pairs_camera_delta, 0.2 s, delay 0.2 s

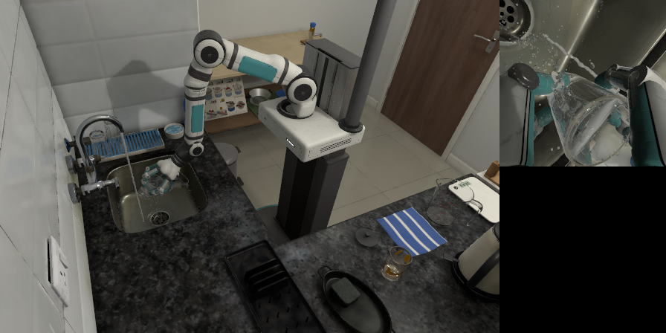R -411 85 1379, -73 68 9, -65 -65 -40, 55, tips 0 -37 145, 34 -12 144, 18 29 144, -21 28 145, -41 -13 146. Base. Camera 1804, 5 -75 -66

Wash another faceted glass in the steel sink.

position x=-9 y=-15 z=-4 rotation rx=+20.7 ry=-28.6 rz=+1.4 grip=-15 thumb thumb_x=+0 thumb_y=+28 thumb_z=-13 index index_x=-34 index_y=+12 index_z=-19 middle middle_x=-19 middle_y=-30 middle_z=-19 ring ring_x=+22 ring_y=-30 ring_z=-21 little little_x=+39 little_y=+13 little_z=-20
